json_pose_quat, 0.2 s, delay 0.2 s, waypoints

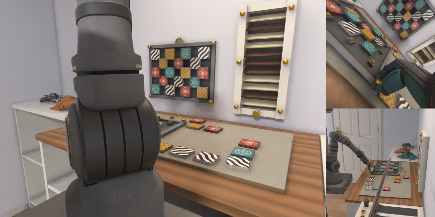R 375 207 39, 1 0 -100, 100 0 1, 13, tips 13 25 104, 17 50 105, 3 50 105. Base. Camera -126 -198 270, 82 54 -21, 55 -84 -1
{"arm": {"position": [0.375, 0.207, 0.039], "rotation": [0.003, 0.708, 0.706, 0.002], "gripper": 0.013, "thumb": [0.013, 0.025, 0.104], "index": [0.017, 0.050, 0.105], "middle": [0.003, 0.050, 0.105]}, "base": [0.000, 0.000, 0.000]}

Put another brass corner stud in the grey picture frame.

{"arm": {"position": [0.377, 0.206, 0.052], "rotation": [0.001, 0.704, 0.710, 0.003], "gripper": 0.018, "thumb": [0.014, 0.021, 0.105], "index": [0.017, 0.053, 0.105], "middle": [0.003, 0.054, 0.105]}}
